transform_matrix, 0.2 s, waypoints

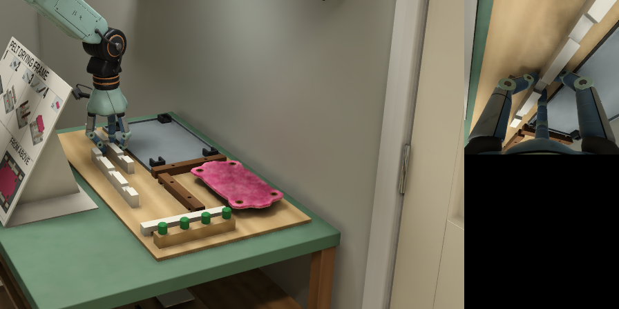R 587 196 26, 1 0 -100, 100 -2 1, 26, tips 0 -15 149, 20 13 147, -20 13 147. Base. Camera -38 -1390 732, 48 79 -39, 86 -51 3
matrix: 0.016 1.000 0.007 0.587 1.000 -0.016 0.002 0.196 0.002 0.007 -1.000 0.026; gripper: 0.026; thumb: 0.000 -0.015 0.149; index: 0.020 0.013 0.147; middle: -0.020 0.013 0.147
base: 0.000 0.000 0.000

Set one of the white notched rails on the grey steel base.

gripper: 0.011; thumb: 0.000 -0.007 0.146; index: 0.019 0.006 0.145; middle: -0.019 0.006 0.145
